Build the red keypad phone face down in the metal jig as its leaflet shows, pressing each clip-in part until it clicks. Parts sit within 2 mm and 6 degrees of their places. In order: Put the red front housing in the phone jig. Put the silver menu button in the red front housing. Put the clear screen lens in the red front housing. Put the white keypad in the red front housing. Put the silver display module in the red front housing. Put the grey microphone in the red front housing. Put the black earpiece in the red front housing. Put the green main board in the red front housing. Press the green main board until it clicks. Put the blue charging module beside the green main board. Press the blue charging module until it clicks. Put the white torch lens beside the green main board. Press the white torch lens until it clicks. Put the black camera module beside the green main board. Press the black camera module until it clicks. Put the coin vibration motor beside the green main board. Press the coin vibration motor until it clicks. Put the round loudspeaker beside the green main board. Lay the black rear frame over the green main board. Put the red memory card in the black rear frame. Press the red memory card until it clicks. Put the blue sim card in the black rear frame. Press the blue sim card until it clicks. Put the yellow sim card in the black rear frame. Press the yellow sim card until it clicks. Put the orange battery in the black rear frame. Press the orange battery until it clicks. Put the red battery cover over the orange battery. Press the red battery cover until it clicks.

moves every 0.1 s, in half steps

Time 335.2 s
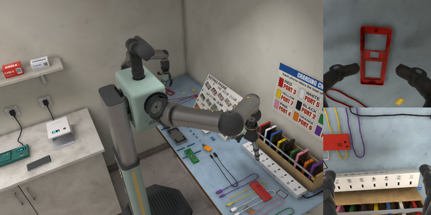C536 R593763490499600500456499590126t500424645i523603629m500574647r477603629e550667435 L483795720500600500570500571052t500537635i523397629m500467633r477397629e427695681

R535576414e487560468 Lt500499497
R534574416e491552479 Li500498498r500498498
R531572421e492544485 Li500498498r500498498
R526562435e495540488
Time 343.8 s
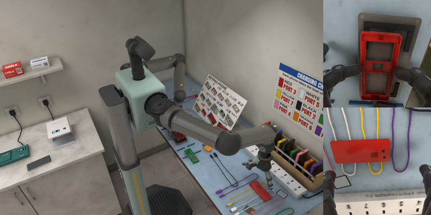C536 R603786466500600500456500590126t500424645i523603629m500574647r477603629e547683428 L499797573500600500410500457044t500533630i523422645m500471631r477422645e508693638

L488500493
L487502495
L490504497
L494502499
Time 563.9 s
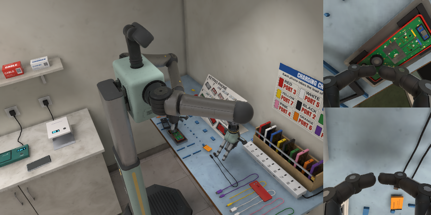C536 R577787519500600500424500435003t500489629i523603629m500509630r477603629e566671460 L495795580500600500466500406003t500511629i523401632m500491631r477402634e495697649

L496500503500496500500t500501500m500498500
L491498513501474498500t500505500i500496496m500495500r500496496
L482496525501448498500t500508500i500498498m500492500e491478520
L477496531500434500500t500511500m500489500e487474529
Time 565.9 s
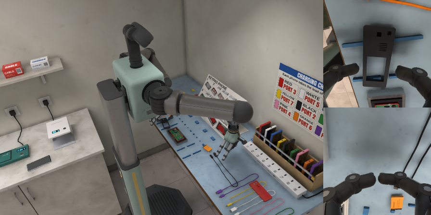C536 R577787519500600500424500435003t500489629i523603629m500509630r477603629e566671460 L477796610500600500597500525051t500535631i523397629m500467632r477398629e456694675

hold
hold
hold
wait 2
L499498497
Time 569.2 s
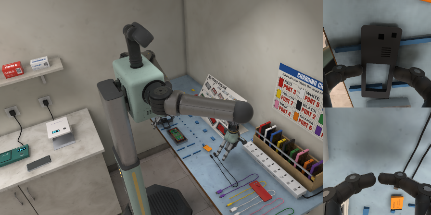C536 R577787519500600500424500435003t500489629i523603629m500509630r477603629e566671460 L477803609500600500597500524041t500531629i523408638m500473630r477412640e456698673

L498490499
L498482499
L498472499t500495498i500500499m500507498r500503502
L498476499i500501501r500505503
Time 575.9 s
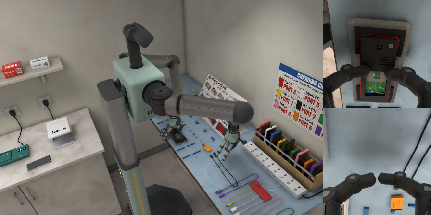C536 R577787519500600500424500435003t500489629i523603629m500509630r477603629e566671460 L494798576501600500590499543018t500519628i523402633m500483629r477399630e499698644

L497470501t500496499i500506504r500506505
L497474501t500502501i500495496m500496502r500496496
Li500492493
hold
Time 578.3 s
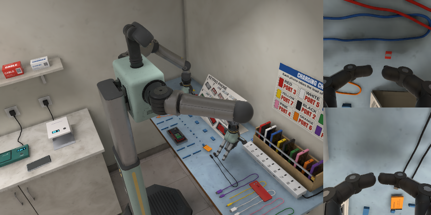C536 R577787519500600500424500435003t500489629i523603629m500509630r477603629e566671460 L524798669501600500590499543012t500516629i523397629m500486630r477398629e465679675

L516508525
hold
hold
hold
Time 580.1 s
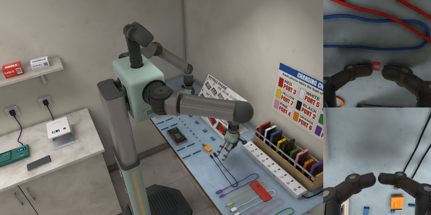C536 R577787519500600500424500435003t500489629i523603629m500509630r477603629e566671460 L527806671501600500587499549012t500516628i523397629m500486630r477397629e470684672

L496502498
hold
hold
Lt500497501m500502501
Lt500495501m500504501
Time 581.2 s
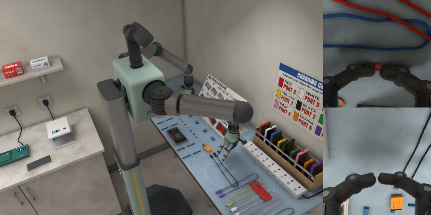C536 R577787519500600500424500435003t500489629i523603629m500509630r477603629e566671460 L527806670501600500587499549006t500513629i523398629m500490630r477398629e470684672

Li500506505
Li500506505r500506505
L497498501
L497492501
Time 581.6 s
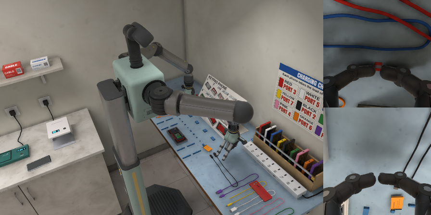C536 R577787519500600500424500435003t500489629i523603629m500509630r477603629e566671460 L527805670500600500587500549005t500513629i523401632m500490630r477400631e470684672

L500484500t500498499i500506505r500506505
L500474500i500506504r500506505
L498476499r500505504
L496486498501500498500r500502501
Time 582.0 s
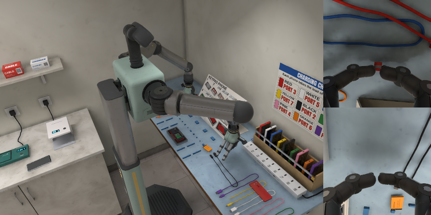C536 R577787519500600500424500435003t500489629i523603629m500509630r477603629e566671460 L527801671501600501587499549005t500513629i523408637m500490630r477406637e468681673

Li500501501r500500499
L498498499i500501501r500499499
Lr500501501
hold
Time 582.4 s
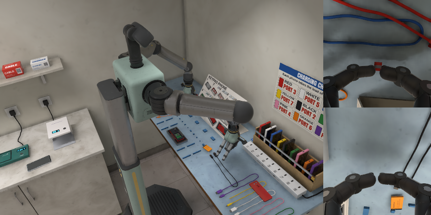C536 R577787519500600500424500435003t500489629i523603629m500509630r477603629e566671460 L527801671501600501587498549005t500513629i523409638m500490630r477407637e468681673

hold
L493476483
L487454461
L478452431
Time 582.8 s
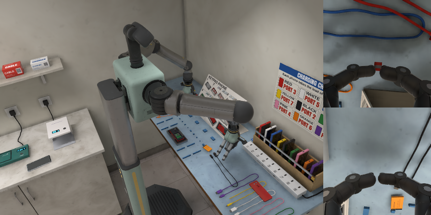C536 R577787519500600500424500435003t500489629i523603629m500509630r477603629e566671460 L526796667502600501587498549005t500513629i523409638m500490630r477409638e466678675

L470462404499502502500e498480504
L465472388e508488498
L465482384499502502500e514498494
L463490383e524506490
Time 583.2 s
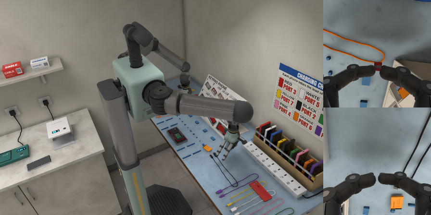C536 R577787519500600500424500435003t500489629i523603629m500509630r477603629e566671460 L519790644501600501588499548005t500513629i523409638m500490630r477409638e466675675

L463496383500502500500e536514483
L463498383e546516477
L463500383499502502500
L464502385499504502500
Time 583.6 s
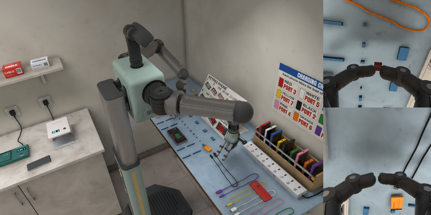C536 R577787519500600500424500435003t500489629i523603629m500509630r477603629e566671460 L511789618501600501588499547005t500513629i523409638m500490630r477409638e475679670

L464506385
L464510385498502499500
L463512383e574538429
L464514385500502500500
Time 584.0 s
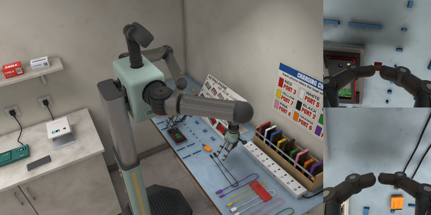C536 R577787519500600500424500435003t500489629i523603629m500509630r477603629e566671460 L503791592501600500589499545005t500513629i523409638m500490630r477409638e491687657

L465516395
L470520411499502502500t500498500m500503498r500499499
L479520437
L487512468
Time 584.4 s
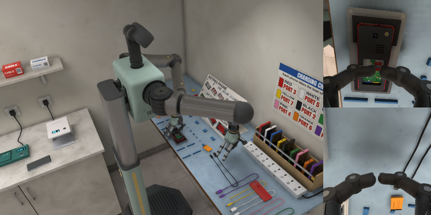C536 R578787519500600500424500435003t500489629i523603629m500509630r477603629e566671460 L497795573500600500590500544005t500513629i523409638m500490630r477409638e502696640

Lr500501500
hold
hold
hold
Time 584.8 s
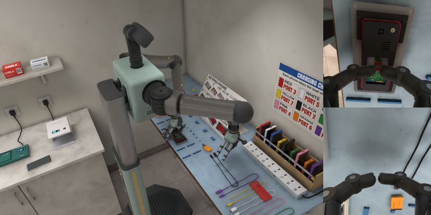C536 R577787519500600500424500435003t500489629i523603629m500509630r477603629e566671460 L496796572500600500590500544005t500513630i523409638m500490630r477410638e502697639

hold
L498504499
L497508501i500499499m500502499r500499500
L497506501r500498499
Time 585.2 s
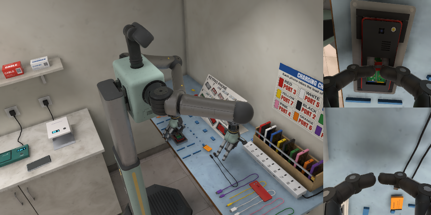C536 R577787519500600500424500435003t500489629i523603629m500509630r477603629e566671460 L496797572500600500590500544005t500513630i523409638m500490630r477409638e502697639

Li500498499
Li500498499r500498499
hold
Li500499499
Lr500499499
hold
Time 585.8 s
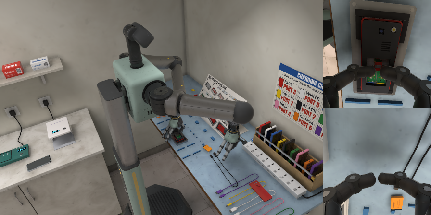C536 R577787519500600500424500435003t500489629i523603629m500509630r477603629e566671460 L496797572500600500590500544005t500513630i523406636m500490630r477406636e502698639

Lm500501500
L496498503
hold
hold
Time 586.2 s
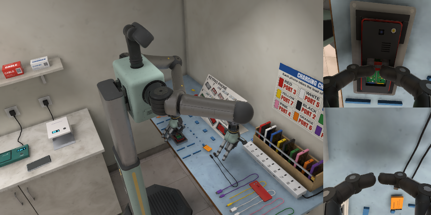C536 R577787519500600500424500435003t500489629i523603629m500509630r477603629e566671460 L496797572500600500590500544005t500512629i523406636m500490631r477405636e502698639

hold
L497504501
L499506502
L497504501
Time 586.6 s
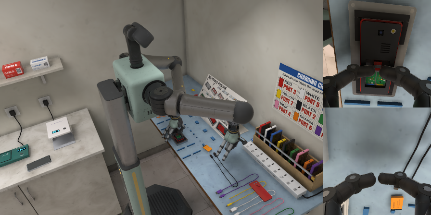C536 R577787519500600500424500435003t500489629i523603629m500509630r477603629e566671460 L497798572500600500590500544005t500512629i523406636m500490631r477405636e501698639

hold
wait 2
Lt500499499
Lt500500499m500501500
Lt500501500m500499500
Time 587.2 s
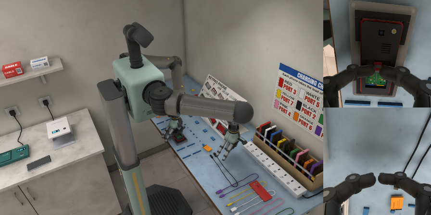C536 R577787519500600500424500435003t500489629i523603629m500509630r477603629e566671460 L496798572500600500590500544005t500512629i523406636m500490631r477405636e501698639

hold
Lt500502500m500498500
Lt500502500m500497500
Lt500504500m500496500
Lm500496500
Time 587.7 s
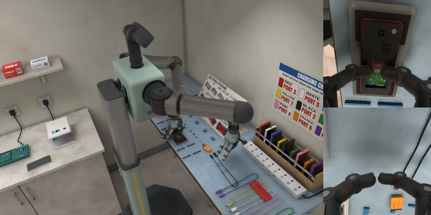C536 R577787519500600500424500435003t500489629i523603629m500509630r477603629e566671460 L496798572500600500590500544009t500514629i523406636m500487630r477405636e501698639

Lt500504500
Lt500503501m500497501
L499492502t500505501i500498499m500495501r500499499
L499478502t500509502i500495496m500491501r500495497
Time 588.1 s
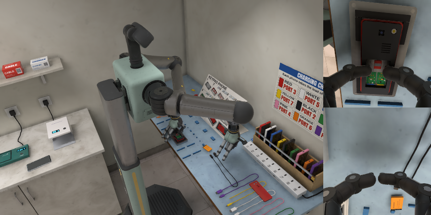C536 R577787519500600500424500435003t500489629i523603629m500509630r477603629e566671460 L496797572500600500590500544016t500518629i523405636m500484631r477405635e502698639

L508472506t500503500i500494496m500497500r500494496
L524478515t500504500i500495496m500496500r500494495
L533484522t500505500i500496496m500495500
L537490524500502500500t500509500m500492500r500498498
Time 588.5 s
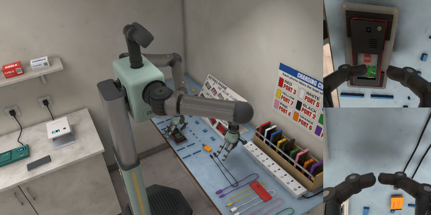C536 R577787519500600500424500435003t500489629i523603629m500509630r477603629e566671460 L501793575500600500590500544027t500523629i523398630m500478631r477401632e501693642

L529494518t500511501i500499499m500490500r500498498
L513496509t500512505i500496496m500489505
Lt500513509i500496496m500488509
Lt500509508i500496496m500491509
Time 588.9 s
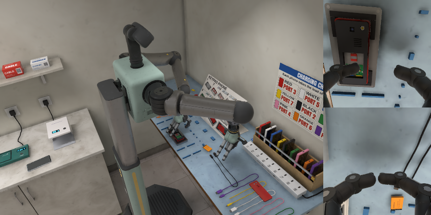C536 R577787519500600500424500435003t500489629i523603629m500509630r477603629e566671460 L505792577499600500590500543052t500535633i523400632m500465636r477402633e501691644

Li500498498r500497498
hold
Lr500496496
L497500501r500497497
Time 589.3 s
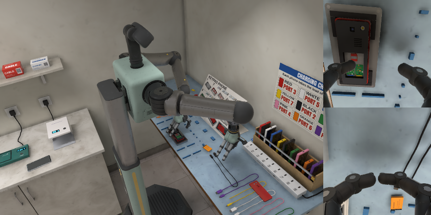C536 R577787519500600500424500435003t500489629i523603629m500509630r477603629e566671460 L505792577500600500590500543063t500541639i523401633m500460641r477400632e501691644

L497510501e501500498
L497522501501502498500t500501500i500497498
L498520499t500501500r500499499
L496514500t500501500i500496496
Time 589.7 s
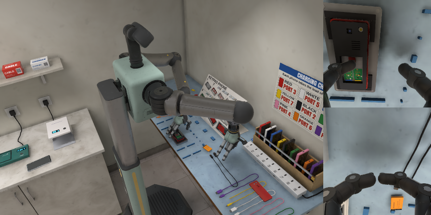C536 R577787519500600500424500435003t500489629i523603629m500509630r477603629e566671460 L505796577500600501590500543064t500542639i523400631m500460641r477398629e501693643

L497510501t500499500
L497508501t500499500i500498498
Lm500499501
L499506502
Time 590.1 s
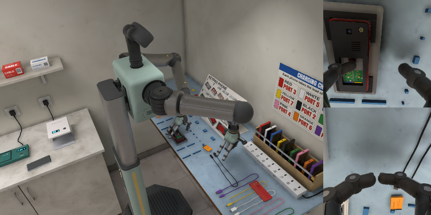C536 R577787519500600500424500435003t500489629i523603629m500509630r477603629e566671460 L505797577500600500591500542062t500541639i523397629m500461640r477398629e501694643

hold
Lm500498502
hold
L498494504
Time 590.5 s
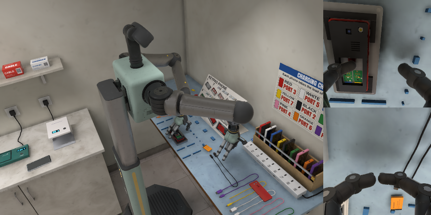C536 R577787519500600500424500435003t500489629i523603629m500509630r477603629e566671460 L505797577499600500591501542062t500541639i523397629m500461640r477398629e501694643

L497476501m500498503
L497472501m500499501
L497484501m500501500
Lm500501499
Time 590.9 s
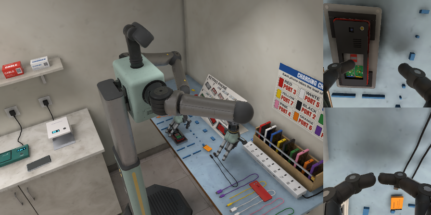C536 R577787519500600500424500435003t500489629i523603629m500509630r477603629e566671460 L505793577500600501590500543065t500541639i523397629m500459642r477398629e501691644

Lm500501499
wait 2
R500498513497504501500t500498500m500503501 L494496528
R504500527496510503500t500494500m500506501 L488494560
R505500532495512502500t500491500m500509500 L486492590
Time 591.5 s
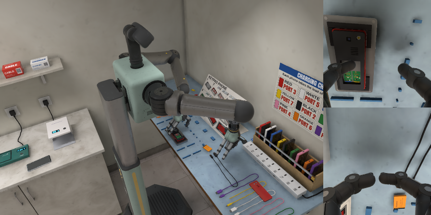C536 R578787521499600499421499438006t500487629i523603629m500511631r477603629e567672464 L505792583500600501591499543063t500541639i523397629m500460641r477398629e497690649

R505498532495510502500t500488501m500511500 L483490609497500501500
R505498530495510502500t500488500m500512499 L481488617
R505500528495512502500t500488500m500512500 L481488619e400460580
R505500528496512500500t500487501m500512501 L483488616e402460565
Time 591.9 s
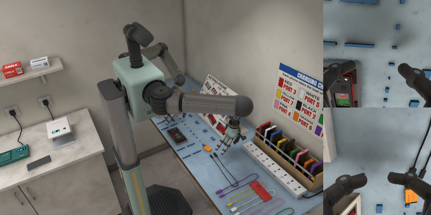C536 R580788528497600495416495445031t500475629i523603629m500524630r477603629e569673472 L502790609500600500591500542063t500541639i523397629m500460641r477398629e477682669

R506500526497510501500t500487505m500512506 L483490616e397466556
R508502527496510503500t500487510m500512510 L481490621
R508502527495512502500t500488513m500512513 L481490619
R511500526495512502500t500488511m500511510 L483490616
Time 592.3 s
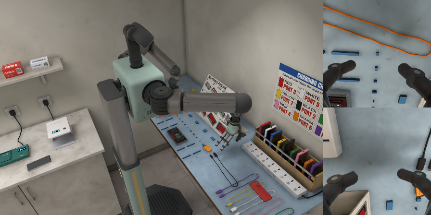C536 R582788534496600492412492453061t500460638i523603629m500539640r477603629e571674481 L499788635500600500591500542063t500541639i523397629m500460641r477398629e454676679

R514502525496512503500t500488507m500511506 L483492620
R515504522496508503500t500488504m500510503 L483490620e434480510
R515504515497504501500t500488501m500511501 L483490616
R516502513500502500500t500488500m500511500 L485492617
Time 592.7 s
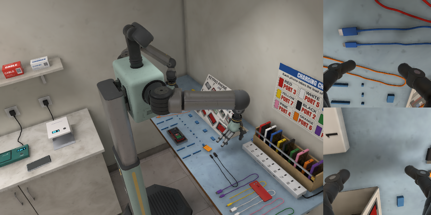C536 R585789539493599490410490459086t500448645i523603629m500551647r477603629e571676488 L496787659501600500591500542063t500541639i523397629m500460641r477398629e437672682

R516504513t500489499m500512500 L482494618e462506500
R517504511t500489500m500512500 L483494616
R518504509t500488500m500512500 L483496611
R519504508t500490501m500511500 L488500591502500501500
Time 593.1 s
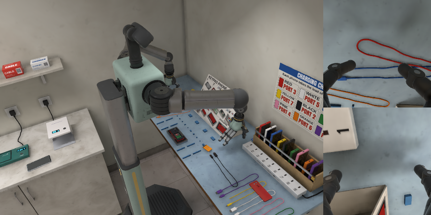C536 R589790542493599490409490459113t500435645i523603629m500565647r477603629e571677493 L492786685501600499591500542063t500541639i523397629m500460641r477398629e430672682

R520506506 L491506563
R520506506t500495499m500503500 L496504532
R520504506t500497499
R520504504t500498499
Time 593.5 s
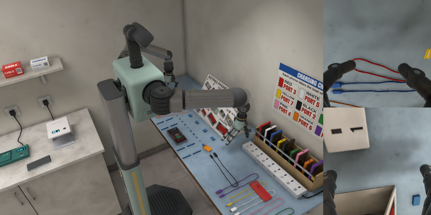C536 R594791545493599490409489459126t500426645i523603629m500574647r477603629e570679497 L491787697500600500591500542063t500541639i523397629m500460641r477398629e431673682

R518504505
R520504506
R520504506
R510502503
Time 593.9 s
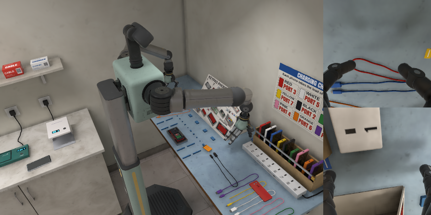C536 R598793547493599490409490459126t500425645i523603629m500574647r477603629e570680501 L491787697500600500591500542063t500541639i523397629m500460641r477398629e431673682

hold
hold
hold
hold
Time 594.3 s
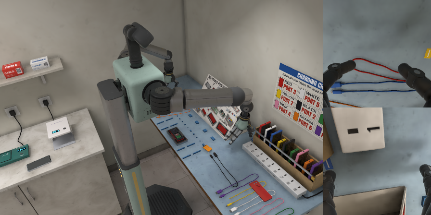C536 R599793547493599490409490459126t500425645i523603629m500574647r477603629e570680501 L491787697500600500591500542063t500541639i523397629m500460641r477398629e431673682

R500500496
R501500494 L500496496
hold
hold
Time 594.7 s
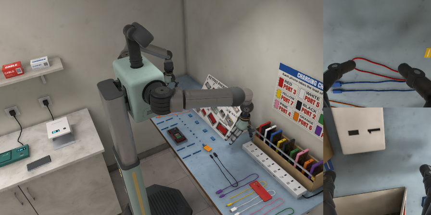C536 R599793546493599490409490459126t500425645i523603629m500574647r477603629e570680501 L491787697500600500591500542063t500541639i523397629m500460641r477398629e431673682

hold
R507510499
R513520500
R512522502
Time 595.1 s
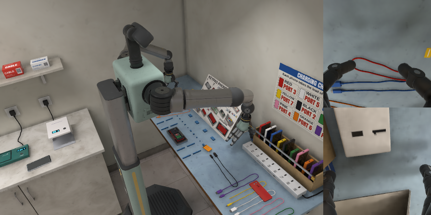C536 R601796547493599490409490459126t500425645i523603629m500574647r477603629e569682503 L491787697500600500591500542063t500541639i523397629m500460641r477398629e430673682

R511518501
R505516498
R500514496500502500500
hold
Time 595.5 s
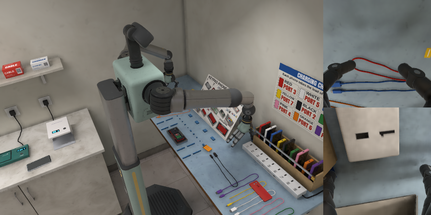C536 R602799547493599490409489460126t500424645i523603629m500574647r477603629e568685506 L491787697500600500591500542063t500541639i523397629m500460641r477398629e430673682

hold
R498500499 L499498497
hold
hold
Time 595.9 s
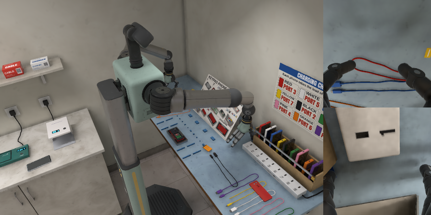C536 R602799547493599490409490460126t500424645i523603629m500574647r477603629e568686507 L491787697500600500591500542063t500541639i523397629m500460641r477398629e431673682

hold
R497502496
hold
R497502496
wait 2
R484502492
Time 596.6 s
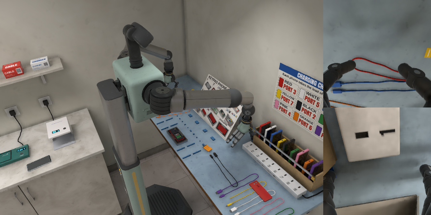C536 R602800547494599490409490460126t500424645i523603629m500574647r477603629e568686506 L491787697500600500591500542063t500541639i523397629m500460641r477398629e431673682

R471502487
R465500481t500502501
R465500481e503492481
R466500484t500503502
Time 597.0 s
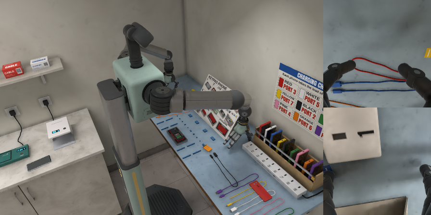C536 R597800545494599490409490460126t500423644i523603629m500574647r477603629e569684500 L491787697500600500591500542063t500541639i523397629m500460641r477398629e431673682

R466500484
R466500484
R467500485
R481500490t500503501
